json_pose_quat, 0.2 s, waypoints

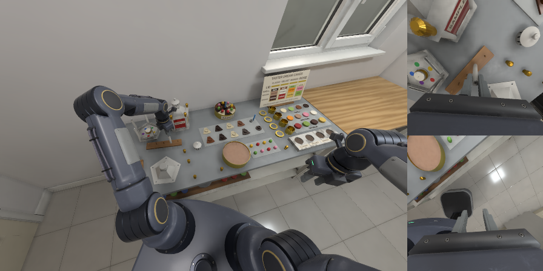R 301 -309 314, 0 0 -100, 0 -100 0, 35. L 516 367 117, 0 1 -100, -51 -86 0, 13. Base. Head 14 52. Camera 45 18 787, 60 15 -79, 24 -97 0
{"right": {"position": [0.301, -0.309, 0.314], "rotation": [0.000, 1.000, 0.000, -0.001], "gripper": 0.035}, "left": {"position": [0.516, 0.367, 0.117], "rotation": [0.003, -0.965, 0.263, 0.000], "gripper": 0.013}, "base": [0.000, 0.000, 0.000], "head": [0.241, 0.906]}

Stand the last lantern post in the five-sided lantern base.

{"left": {"position": [0.516, 0.367, 0.132], "gripper": 0.010}}
